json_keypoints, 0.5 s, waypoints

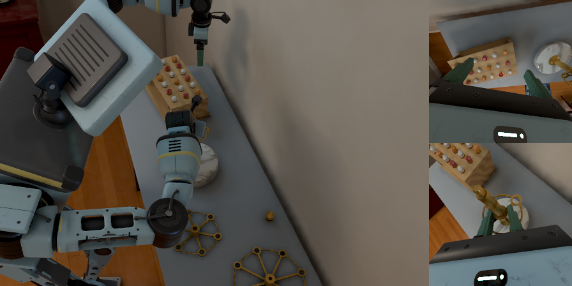R 422 254 198, 13 63 -77, 98 -21 0, 29. L 433 562 281, 1 0 -100, 0 -100 0, 110. Base. Camera 481 -730 1220, 1 67 -74, 100 3 5
{"right": {"points": [406.3, 178.7, 289.7, 397.7, 259.5, 197.9, 446.0, 249.3, 197.7]}, "left": {"points": [431.6, 562.3, 400.8, 432.6, 497.0, 280.9, 432.5, 627.0, 280.6]}, "base": [0.0, 0.0, 0.000]}

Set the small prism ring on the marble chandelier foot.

{"right": {"points": [406.0, 178.4, 261.0, 388.8, 261.0, 169.3, 454.4, 247.2, 169.0]}, "left": {"points": [431.5, 562.2, 400.8, 432.5, 496.9, 281.0, 432.3, 626.9, 280.6]}, "base": [0.0, -0.2, 0.000]}
